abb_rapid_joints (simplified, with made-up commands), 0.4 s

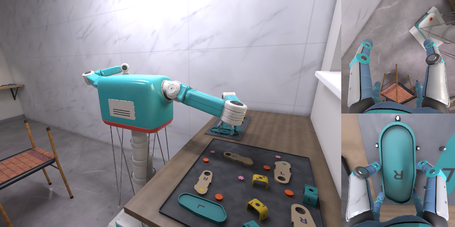R joints -28 75 21 126 76 -90 67, 243 -504 21, 0 0 -100, 71 -71 0, 91, tips 0 -51 124, 51 0 124, 0 53 123, -53 0 123. L joints 46 89 -25 126 -77 101 -39, 340 376 187, 0 0 -100, 0 -100 0, 126, tips 0 73 123, 73 0 123, 0 -73 123, -73 0 123. Torso joints 406. Base. Camera -805 -718 509, 81 48 -33, 49 -87 -5
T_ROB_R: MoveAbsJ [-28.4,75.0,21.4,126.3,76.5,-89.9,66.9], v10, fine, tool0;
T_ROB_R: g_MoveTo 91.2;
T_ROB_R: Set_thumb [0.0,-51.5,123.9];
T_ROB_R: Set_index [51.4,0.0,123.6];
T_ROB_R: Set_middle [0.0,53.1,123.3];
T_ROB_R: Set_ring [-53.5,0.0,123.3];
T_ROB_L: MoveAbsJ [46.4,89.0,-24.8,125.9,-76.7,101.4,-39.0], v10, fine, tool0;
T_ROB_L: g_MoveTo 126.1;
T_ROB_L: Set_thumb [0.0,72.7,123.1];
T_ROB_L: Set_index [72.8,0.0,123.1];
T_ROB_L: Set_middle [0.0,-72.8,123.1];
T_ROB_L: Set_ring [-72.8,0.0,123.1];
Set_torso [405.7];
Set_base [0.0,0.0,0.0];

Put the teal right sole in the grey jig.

T_ROB_R: MoveAbsJ [-28.6,75.1,22.0,126.4,76.8,-90.1,66.7], v10, fine, tool0;
T_ROB_R: g_MoveTo 97.9;
T_ROB_R: Set_thumb [0.0,-55.3,123.8];
T_ROB_R: Set_index [55.7,0.0,123.5];
T_ROB_R: Set_middle [0.0,57.4,123.1];
T_ROB_R: Set_ring [-57.6,0.0,123.0];
Set_base [0.1,0.0,0.0];
